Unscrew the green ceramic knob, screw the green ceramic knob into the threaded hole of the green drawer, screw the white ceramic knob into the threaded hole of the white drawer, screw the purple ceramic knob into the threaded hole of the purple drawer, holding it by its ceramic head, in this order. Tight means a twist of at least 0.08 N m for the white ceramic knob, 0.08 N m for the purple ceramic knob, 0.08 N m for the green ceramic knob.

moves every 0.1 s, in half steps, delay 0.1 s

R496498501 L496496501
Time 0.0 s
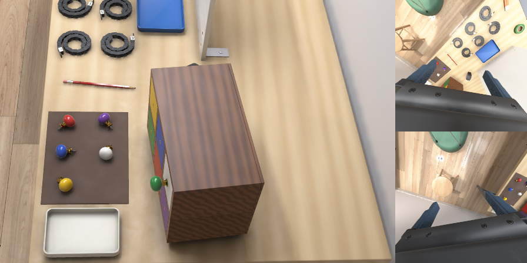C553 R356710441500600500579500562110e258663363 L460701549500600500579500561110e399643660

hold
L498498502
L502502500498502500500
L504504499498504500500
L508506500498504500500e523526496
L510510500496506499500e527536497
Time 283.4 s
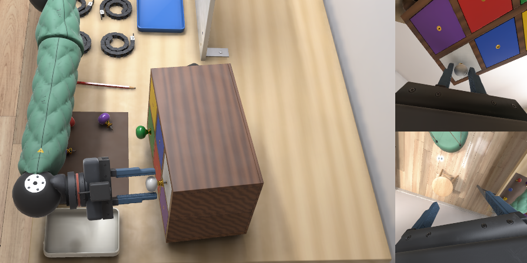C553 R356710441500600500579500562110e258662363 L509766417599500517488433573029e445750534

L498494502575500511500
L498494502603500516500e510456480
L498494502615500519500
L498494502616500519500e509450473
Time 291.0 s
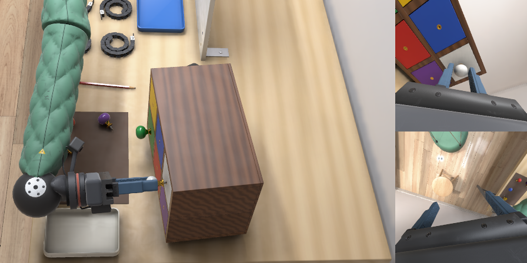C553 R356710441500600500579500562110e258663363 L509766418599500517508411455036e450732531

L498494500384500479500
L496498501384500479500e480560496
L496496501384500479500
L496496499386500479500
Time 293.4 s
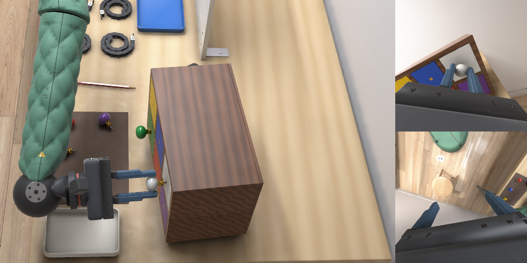C553 R356710441500600500579500562110e258663363 L510766418599500517511573432029e451708522

Re503510496 L498494500616500519500e482454449
L500494500601500516510
L498494500520500502507
L498494500435500489500
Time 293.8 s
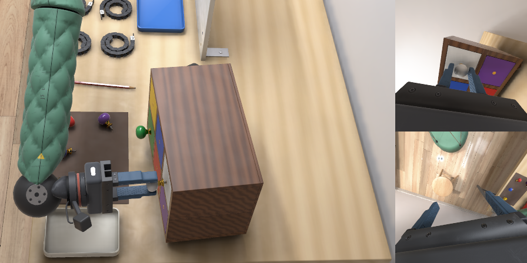C553 R356710441500600500579500562110e259663363 L510765417599500517501600494036e449696516

L498498502391500482500
L497498504382500478500e503566515
L496498501382500478500
L496496499382500478500
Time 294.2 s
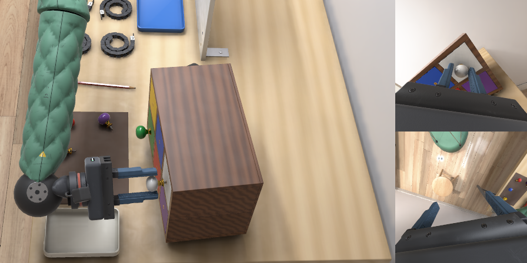C553 R356710441500600500579500562110e258663363 L510766418599501517513562423036e451708523

L496496499382500478500
L496496501384500479500e495564505
L498496502384500479500
L496496499384500479500
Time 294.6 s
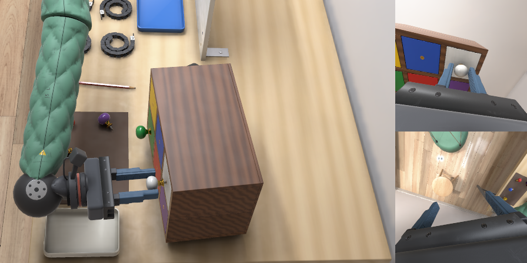C553 R356710441500600500579500562110e258663363 L510766418599501517517491402036e452717527

L496496501382500478500e488568500
L496496501384500479500
L496496501384500479500e486558499
L498498502382500478500
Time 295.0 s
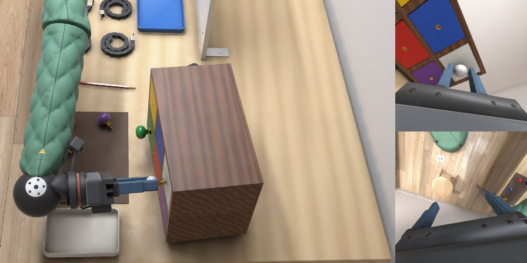C553 R356710441500600500579500562110e258663363 L510766418599500517508411454036e450732531

L498496500382500478500
L496498499384500481500e479562494
L496496501382500480500
L496494501386500479500e479554492
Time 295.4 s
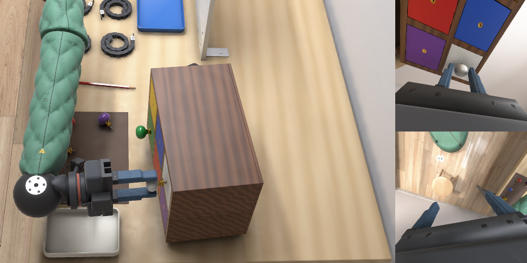C553 R356710441500600500579500562110e258663363 L510766417599501517496404528036e448741533

L496498501414500483500
L496496499441500488490
L496496499488500498500
L498494500534500505500
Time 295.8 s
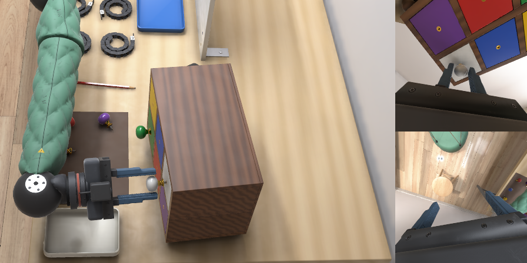C553 R356710441500600500579500562110e258663363 L510766418599500517488434574030e445750534

L498494500575502511500e508468481
L498494500603500516500
L498494500616500519496e511448476
L498494500616500519500
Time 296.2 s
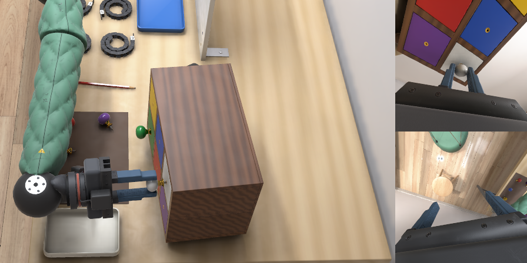C553 R356710441500600500579500562110e258663363 L510766418599500517498401514029e448741533

L498494500616500519500
L498494500619500518500e505448473
L498494500617502517500
L498494500616502519500
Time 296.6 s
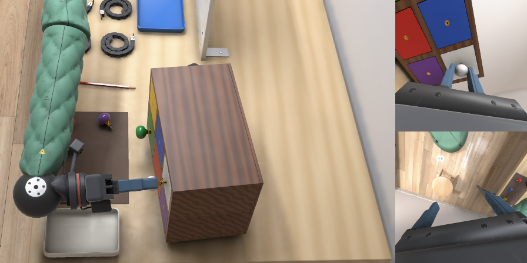C553 R356710441500600500579500562110e258663363 L510766418599500517511425434029e451729530

L498494500618500520500e500448467
L498494500619500518500
L498494500618502520500
L498494500616502519500
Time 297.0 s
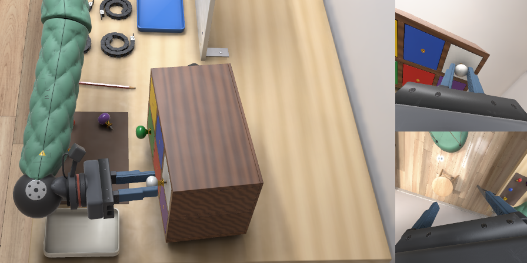C553 R356710441500600500579500562110e258663363 L510766418599500517517504402029e452717526

L498494500618502520500e493452456
L498494500616500519500
L498494500618500520500
L498494500616500519500e485454452
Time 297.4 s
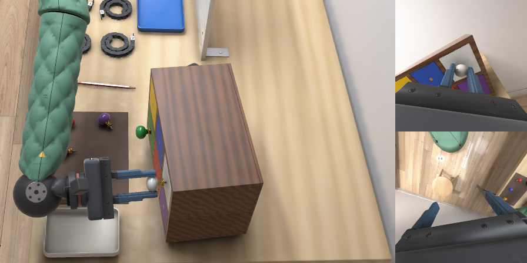C553 R356710441500600500579500562110e258663363 L510766418599500517510580440029e451705521

L498494502616500519500
L498494502611500518500
L500494502571500510500
L500494502526500503500
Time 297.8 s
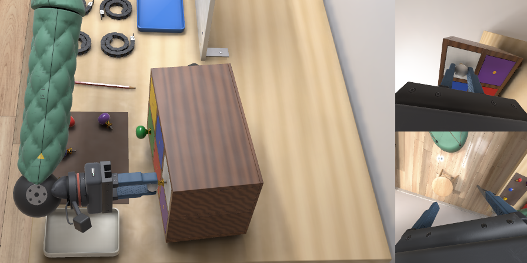C553 R356710441500600500579500562110e258663363 L510766418599500517498600509029e449695515

hold
hold
L498494500451500490510e499532496
L498494500402500482507
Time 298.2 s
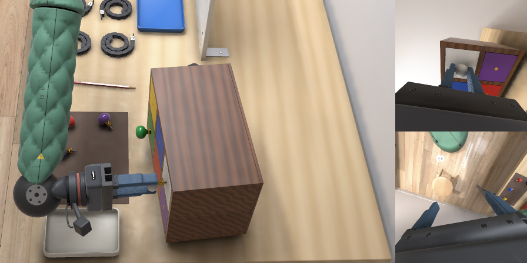C553 R356710441500600500579500562110e259663363 L510766418599500517500600499029e449696516

L500494502380500480500
L500494502380500480500
L496498501382500478500e500566510
L496498501382500478500
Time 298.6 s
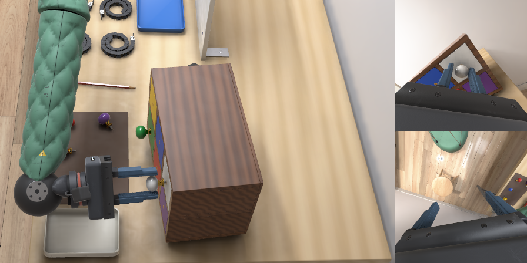C553 R356710441500600500579500562110e258663363 L510766418599501517511570430036e451705522

L496496499384500479500
L498498502384500481500
L498498502384500479500e493564507
L498496502384500479500
